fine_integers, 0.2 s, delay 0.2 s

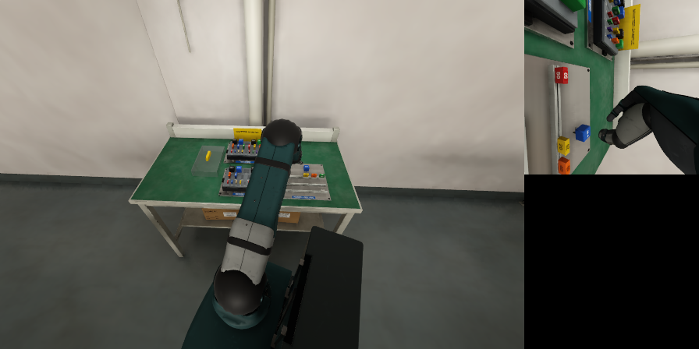R 79 -704 912, -48 -46 -75, 70 -71 -1, 9, tips 15 30 124, 15 64 125, 7 44 74. Base. Head -68 46. Camera -28 99 1618, 26 -64 -72, -93 -38 0
7934,-70447,91214,25135,10366,-9547,920,1529,2993,12397,1536,6438,12514,664,4388,7352,0,0,0,-11842,8038

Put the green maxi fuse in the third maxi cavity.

7934,-70454,91201,25136,10369,-9531,939,1542,2969,12401,1523,6416,12512,659,4415,7341,8999,-914,-2116,-11824,8036
